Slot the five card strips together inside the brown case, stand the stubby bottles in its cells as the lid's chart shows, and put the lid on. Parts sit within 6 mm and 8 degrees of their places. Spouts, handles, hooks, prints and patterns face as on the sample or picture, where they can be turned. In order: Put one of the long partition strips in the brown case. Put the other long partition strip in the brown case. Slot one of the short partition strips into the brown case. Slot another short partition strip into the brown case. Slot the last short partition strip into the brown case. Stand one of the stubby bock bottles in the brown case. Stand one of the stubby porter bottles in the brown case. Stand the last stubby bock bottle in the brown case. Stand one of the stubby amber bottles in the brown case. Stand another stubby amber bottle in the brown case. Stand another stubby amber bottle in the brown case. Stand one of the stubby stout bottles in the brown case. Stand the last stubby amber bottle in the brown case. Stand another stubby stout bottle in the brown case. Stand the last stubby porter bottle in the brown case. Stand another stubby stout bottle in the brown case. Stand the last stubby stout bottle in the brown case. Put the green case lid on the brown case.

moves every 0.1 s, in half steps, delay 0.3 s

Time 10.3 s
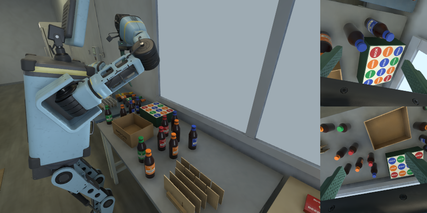C525 R453535472499600500440500580110e485515412 L419607569535592520574460554110e324555568

L464512486490490516500
L472508490492494514500
L481506493495496511500
L489504495497498505500
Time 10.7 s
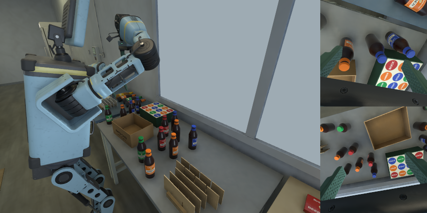C525 R453535472499600500440500580110e485515412 L409612565517598513573479565110e323556568

hold
hold
hold
hold
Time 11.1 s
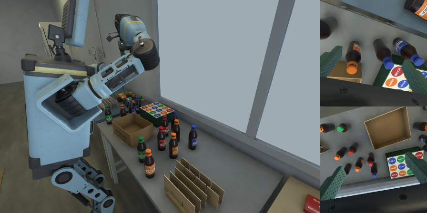C525 R453535472499600500440500580110e485515412 L405613563510599509572486568110e323556568

R500500500499500502500
R496502501500500506500
R492506500501502511500
R488508499503502513500e507506489
R484508500503502519500e510510486
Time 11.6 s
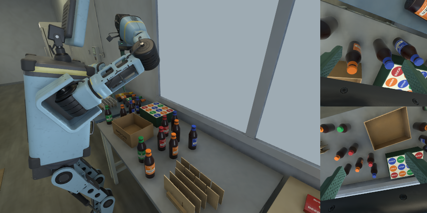C525 R452535472498600499440499580110e485515412 L405613563511599509572486568110e323556568

R479508501506504524500e512514485
R477508500505506528500e515520483
R473504499506506533500e515522481
R469502500504508538500e516524478
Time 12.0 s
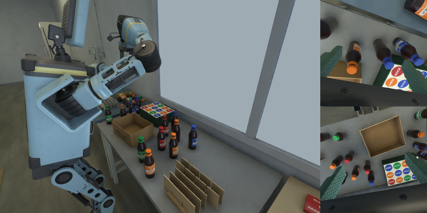C525 R449536472486599501442490581110e487517410 L405613563511599509572486568110e323556568

R467498499504510545500e519530476
R467490499503512549500e520534472
R467484499503516551500e519534468
R469474500502518554500e518536463
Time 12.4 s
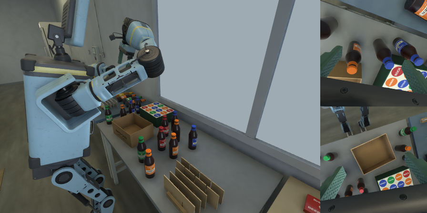C525 R443537472461592506451473583110e490522406 L405613563511599509572486568110e323556568

R473466501500520560500e519540462
R481456501499524564500e517542459
R493448504496528567500e516546457
R505440505493530571500e512544456
